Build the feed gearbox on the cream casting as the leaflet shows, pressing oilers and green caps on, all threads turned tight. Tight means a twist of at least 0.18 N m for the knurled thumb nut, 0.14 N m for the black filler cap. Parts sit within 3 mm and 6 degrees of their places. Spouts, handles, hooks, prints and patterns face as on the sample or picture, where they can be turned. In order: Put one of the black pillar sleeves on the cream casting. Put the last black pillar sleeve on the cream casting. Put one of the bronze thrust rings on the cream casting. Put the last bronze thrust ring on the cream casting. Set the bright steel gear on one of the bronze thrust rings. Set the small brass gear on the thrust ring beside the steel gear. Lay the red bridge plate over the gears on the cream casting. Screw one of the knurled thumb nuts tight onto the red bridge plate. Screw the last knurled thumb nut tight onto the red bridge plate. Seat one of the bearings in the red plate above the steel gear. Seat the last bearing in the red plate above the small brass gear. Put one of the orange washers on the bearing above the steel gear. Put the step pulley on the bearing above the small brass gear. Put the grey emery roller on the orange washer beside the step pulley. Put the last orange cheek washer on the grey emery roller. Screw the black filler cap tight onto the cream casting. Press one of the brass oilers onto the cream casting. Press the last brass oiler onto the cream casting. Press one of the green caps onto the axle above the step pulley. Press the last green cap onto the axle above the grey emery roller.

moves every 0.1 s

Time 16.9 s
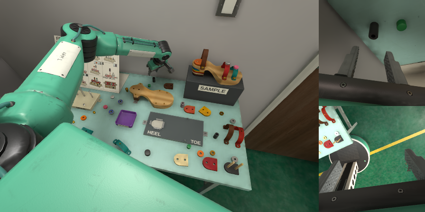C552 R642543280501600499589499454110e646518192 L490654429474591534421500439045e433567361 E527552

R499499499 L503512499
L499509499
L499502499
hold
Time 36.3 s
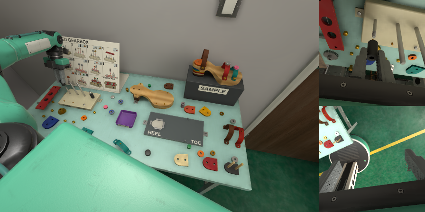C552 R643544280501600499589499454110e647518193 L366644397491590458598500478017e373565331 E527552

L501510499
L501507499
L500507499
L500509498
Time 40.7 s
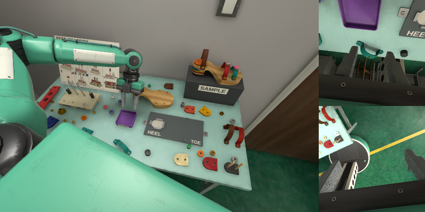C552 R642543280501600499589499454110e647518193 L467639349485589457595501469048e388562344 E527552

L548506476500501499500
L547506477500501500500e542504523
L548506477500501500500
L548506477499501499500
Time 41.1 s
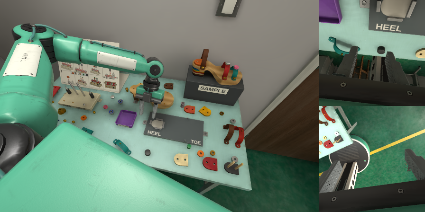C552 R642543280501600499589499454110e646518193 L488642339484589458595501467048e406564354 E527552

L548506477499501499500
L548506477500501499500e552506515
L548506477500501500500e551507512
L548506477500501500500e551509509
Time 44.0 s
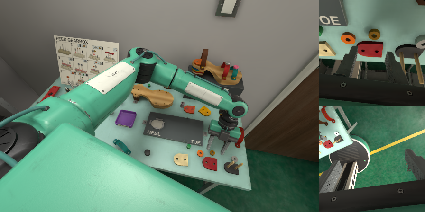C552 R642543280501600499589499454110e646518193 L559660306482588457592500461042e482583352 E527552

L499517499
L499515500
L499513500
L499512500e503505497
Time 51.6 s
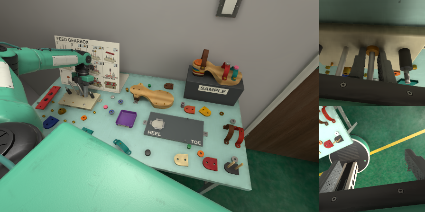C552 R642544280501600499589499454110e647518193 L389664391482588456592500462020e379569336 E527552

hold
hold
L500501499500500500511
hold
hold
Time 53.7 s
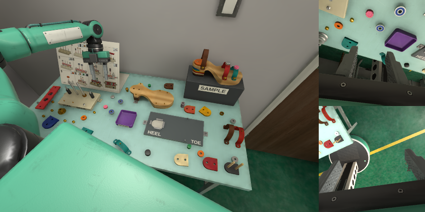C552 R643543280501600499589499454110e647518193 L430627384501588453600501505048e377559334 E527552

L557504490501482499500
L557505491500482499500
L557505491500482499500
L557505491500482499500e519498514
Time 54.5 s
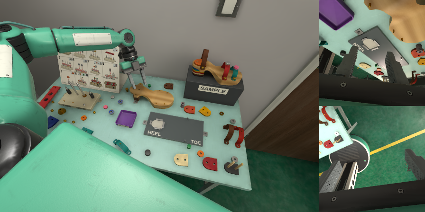C552 R642544280501600499589499454110e647518193 L479632377525589461584501555048e390560345 E527552

L556505492500482499500e524501516
L556505492501482499500e527500516
L556504492501482499500e529500514
L555505493500482500500e531501515
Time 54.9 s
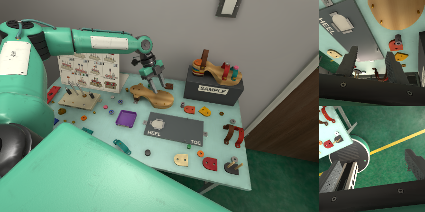C552 R642544280501600499589499454110e647518192 L503634374535588469566501575048e401560351 E527552

L555504493500482500500e534500515
L555504493501483499500e536498514
L555505492501483499500e541498514
L554506492501484499500e544499513
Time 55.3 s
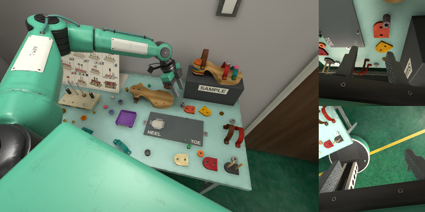C552 R642543280501600499589499454110e646518192 L527637370541589479545501589048e416559357 E527552

L554506493501486499500e546500511
L554508493500488500500e549500509
L552510493500489500500e552503507
L553510492501491499500e553503504
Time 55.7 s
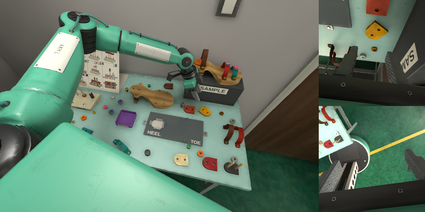C552 R642544280501600499589499454110e646519192 L551641367544589486528501596048e437559361 E527552

L552512491501493499500e553508502
L551514492501495500500e555510498
Re500500502 L550515492e553513495
L549517492500499499500e553519492
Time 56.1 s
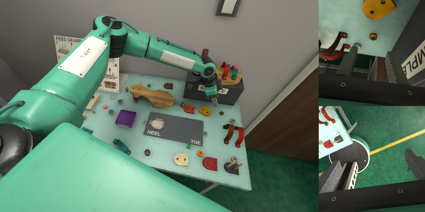C552 R642543279501600499589499454110e646518192 L574647364545589489523501597048e459562361 E527552

L544520493
L535524494
L519523497501500500500
L505520499
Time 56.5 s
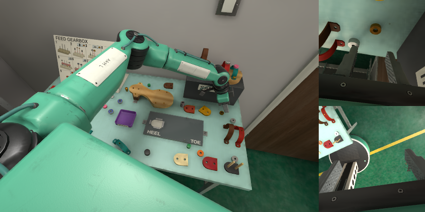C552 R642542280501600499589499454110e646518193 L587656361545589489522501598048e475570357 E527552

L498511500
hold
hold
L499499500
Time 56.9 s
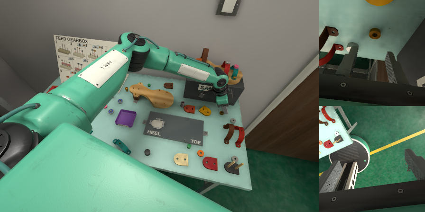C552 R642542279501600499589499454110e646518193 L587658361545589489522500598048e476572356 E527552

L499500500500500500485
L499506499
L499513499
L499516499
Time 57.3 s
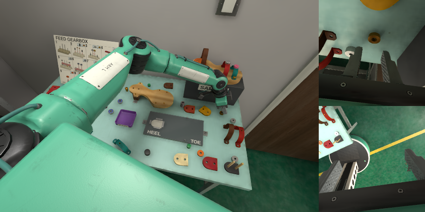C552 R642542280501600499589499454110e646518193 L587662362545589489522501598033e477574356 E527552

L499516499
L499514500
L499511499
L499506499
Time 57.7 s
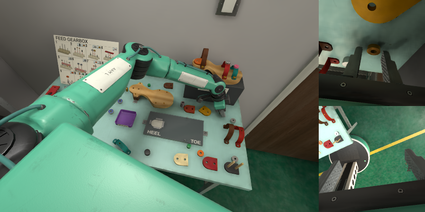C552 R642542280501600499589499454110e646518193 L587668361545589489522501598033e478579355 E527552

hold
hold
L498499500500500500467
hold
hold
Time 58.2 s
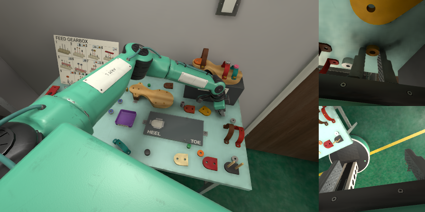C552 R642542280501600499589499454110e646518193 L587668361545589489522501598021e478580354 E527552

L499499499
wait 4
L497499499
hold
L498499500
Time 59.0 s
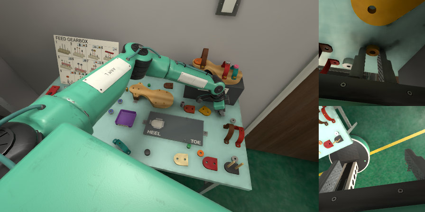C552 R642542280501600499589499454110e646518193 L586668361545589489522501598021e477579355 E527552

hold
hold
L499484500
L498468500e497480505
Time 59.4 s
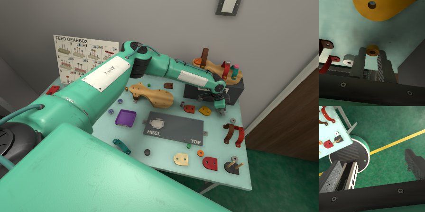C552 R642542280501600499589499454110e646518193 L586664362545589489522500598021e477578355 E527552

L495454500e491470507
L489449500e486469508
L479450502500501500500e476470509
L469456503e467474509
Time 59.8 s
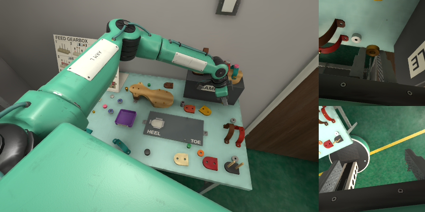C552 R642542279501600499589499454110e646517193 L580643362545589490523500597021e469563359 E527552

L459466506499502500500e458480508
L451476507499503499500e453486506
L446488507500503500500e449492504
L445493507500503500500e451499502
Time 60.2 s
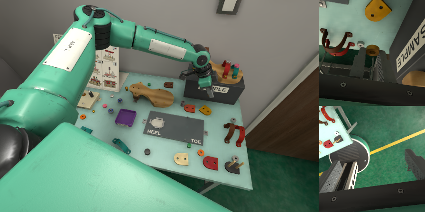C552 R642542279501600499589499454110e646518193 L560634366545588488526500597021e449556362 E527552

L445495508500503500500e450499499
L443498507500503500500e449501496
L445497507499503500500e451501493
L445496508499503501500
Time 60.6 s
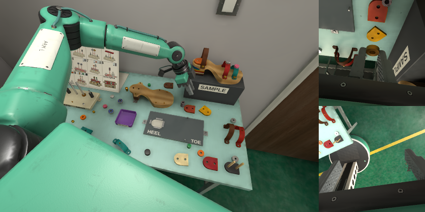C552 R642541279501600499589499454110e646517193 L536633369545588486530500595021e427554360 E527552

L445497508500503501500
L445496508500502500500
L444497507500502500500e456503484
L445497507500503500500e458502482
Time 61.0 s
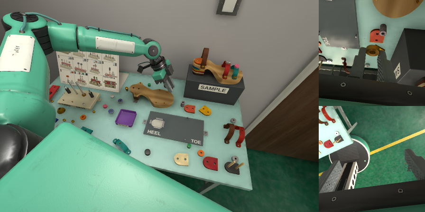C552 R642542280501600499589499454110e646518193 L512632373544588484534500594021e405557353 E527552

L446497508500503500500e462503481
L446498508500503501500e463502479
L445496508500503501500e465503478
L446496507499503500500e466503476
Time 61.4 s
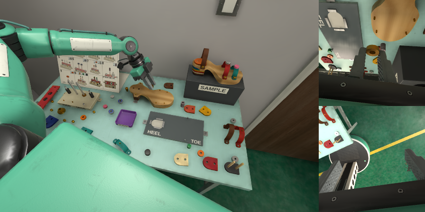C552 R642542280501600499589499454110e646518193 L489631377543588482538500593021e388558344 E527552

L446497507500502500500e469502476
L446497507500502500500e473503477
L445496508500503501500
L446497507500503501500
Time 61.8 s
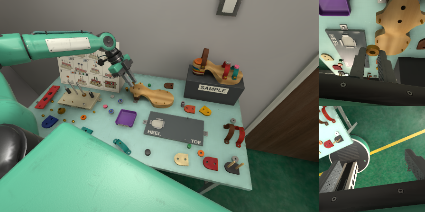C552 R642542280501600499589499454110e647518193 L465630381542588481541500591021e375559332 E527552

L447497507500503500500
L446497507500503500500
L445496507
L446496507500502501500
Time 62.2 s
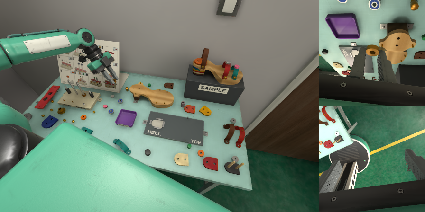C552 R643542280501600499589499454110e647518193 L442629384542588479545500590021e366561322 E527552

L446497507500503501500
L446497508500503500500
L446497508500503500500
L446496507
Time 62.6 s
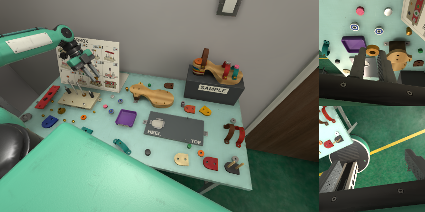C552 R643542280501600499589499454110e647518193 L418628388541588477549500587021e362561316 E527552

L446496507500503501500
L446497507500503501500
L446497507500503501500
L448499507500503500500
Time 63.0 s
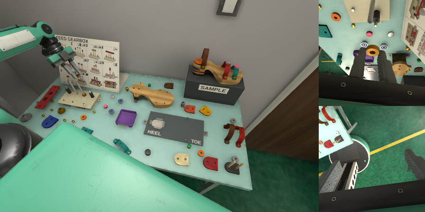C552 R643542280501600499589499454110e647518193 L395627392540588475552500585021e360562314 E527552

L451502506
L458506506500502501500
L474511503
L490514501
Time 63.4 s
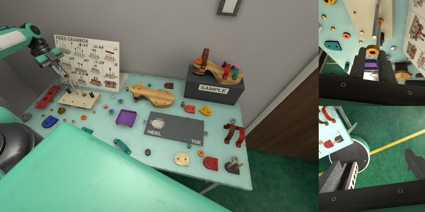C552 R643542280501600499589499454110e647518193 L380631394540588474554501584021e362562317 E527552

L498510499
hold
hold
hold
hold
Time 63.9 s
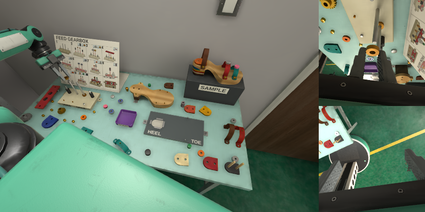C552 R643542280501600499589499454110e647518193 L379633394539588474554501584021e363562317 E527552

hold
L502499499
L503498499
hold
hold
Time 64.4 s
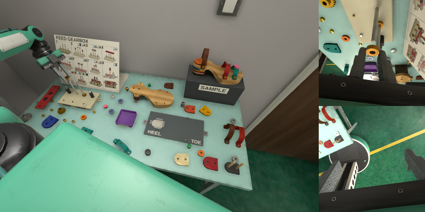C552 R643542280501600499589499454110e647518193 L380633394539588474554501584021e363562317 E527552

hold
L501498499499500497500
L501498499497500495500
L501498498497500495500
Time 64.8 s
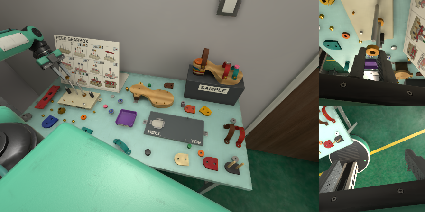C552 R643542280501600499589499454110e647518193 L380632394543586472554500584021e364563319 E527552

L501498498498500496500
L501498498499500497500
L501498498499500499500
hold
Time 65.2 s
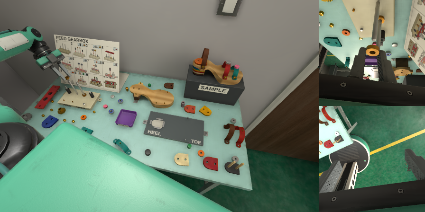C552 R643542280501600499589499454110e647518193 L380632394546583470554500584021e365563320 E527552

L500499499
hold
L500500499
L500505499
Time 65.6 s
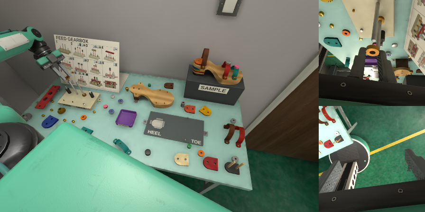C552 R643542280501600499589499454110e647518193 L380633394546583470554500584021e365563320 E527552

L500510499
L500511499
L501509499
L501511498
